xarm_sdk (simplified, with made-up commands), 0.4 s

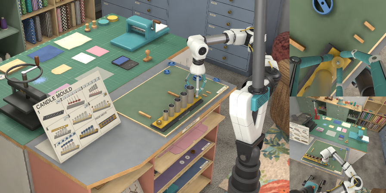R 444 -164 909, 0 0 -100, -99 -13 0, 26, tips 0 -19 198, 19 1 199, -14 14 199. Base. Camera -684 1620 2275, 54 -64 -55, -76 -65 1
arm.set_servo_cartesian([444.1, -163.9, 908.8, 179.7, 0.1, -82.7])
arm.set_gripper_position(125)
arm.move_thumb(0.0, -18.8, 198.4)
arm.move_index(19.0, 1.4, 199.2)
arm.move_middle(-14.5, 13.7, 199.2)
base.move(0.0, 0.0, 0.0)

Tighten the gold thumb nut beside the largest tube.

arm.set_servo_cartesian([459.4, -188.5, 955.2, 179.6, 0.1, -81.3])
arm.set_gripper_position(229)
arm.move_thumb(0.0, -31.9, 199.0)
arm.move_index(28.8, 13.9, 199.2)
arm.move_middle(-26.2, 17.4, 199.2)
base.move(-0.1, 0.0, 0.0)
